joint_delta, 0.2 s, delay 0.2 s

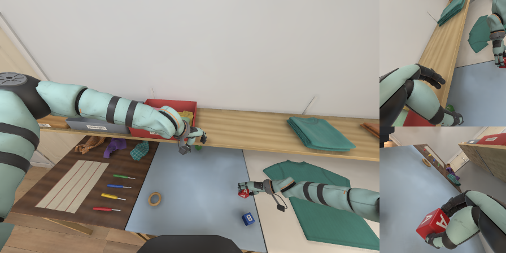R joints 37 65 -87 79 -13 36 41, 365 -289 77, 10 25 -96, 34 90 27, 35, tips 13 13 104, 18 60 105, 4 60 105. L joints 100 45 -96 115 73 -45 70, 418 -28 386, 5 -5 -100, -62 78 -7, 60, tips 13 -3 104, 18 -76 105, 4 -75 105. Torso joints 397. Base. Head 0 40. Camera 84 -2 778, 76 0 -65, 0 -100 0

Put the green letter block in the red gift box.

R529556492579504473530485t502521496i500487497m500492498 L500508519510512479501501t500500500i500500500m500500500 T470 B500500500 E500500
